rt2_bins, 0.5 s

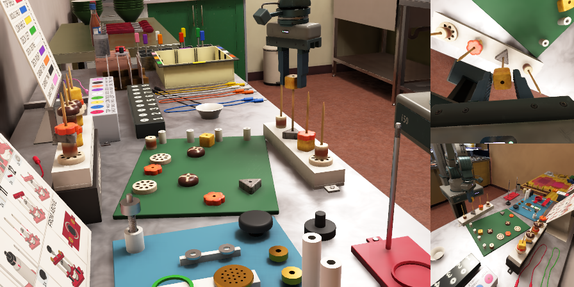R 435 -56 167, 0 0 -100, 60 -80 0, 36. Base. Camera 690 975 422, -7 -93 -35, -99 10 -5

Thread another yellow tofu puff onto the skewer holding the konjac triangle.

0 128 128 152 128 128 128 171 128 128 128
